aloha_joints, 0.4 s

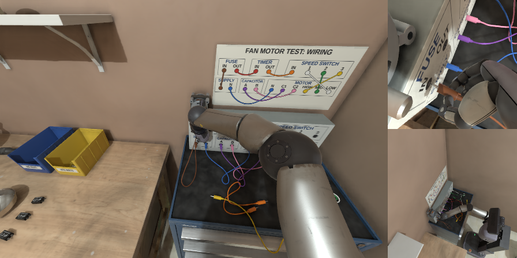R joints 119 -1 44 62 119 55 -14, 657 49 1090, 57 52 -63, -7 -74 -67, 2, tips 13 28 90, 15 48 91, 5 38 52, -8 36 47. Torso joints 844. Base. Head 6 38. Camera 138 8 1530, 78 8 -61, 10 -100 0
[2.079, -0.009, 0.774, 1.075, 2.074, 0.962, -0.243, 0.03, 0.013, 0.028, 0.090, 0.015, 0.048, 0.091, 0.005, 0.038, 0.052, -0.008, 0.036, 0.047, 0.844, 0.000, 0.000, 0.000, 0.099, 0.661]

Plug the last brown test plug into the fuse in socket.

[2.075, -0.010, 0.779, 1.056, 2.078, 0.973, -0.257, 0.00, 0.014, 0.034, 0.087, 0.016, 0.042, 0.088, 0.005, 0.038, 0.052, -0.008, 0.036, 0.047, 0.844, 0.000, 0.000, 0.000, 0.098, 0.661]
